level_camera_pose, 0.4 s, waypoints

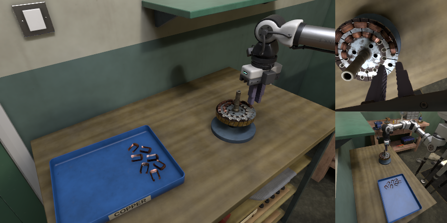R 268 393 602, -1 100 -1, 94 1 33, 17. Base. Camera 522, -3 58 81, 100 5 0
R567598400499600499594501533017 B500500500

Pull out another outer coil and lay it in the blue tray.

R567606404500600499594501533017
